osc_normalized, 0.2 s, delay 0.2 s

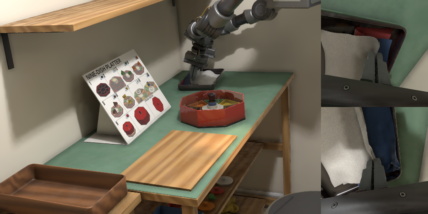R 696 -102 52, 29 12 -95, 87 38 31, 2. L 626 54 52, 31 7 -95, 87 39 31, 2. Base. Camera -870 1877 695, 65 -69 -31, -74 -66 -10

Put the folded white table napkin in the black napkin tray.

[0.003, 0.003, -0.005, 0.000, 0.000, 0.000, 1.00, 0.005, 0.005, -0.009, 0.000, 0.000, 0.000, 0.90, 0.000, 0.000, 0.000]
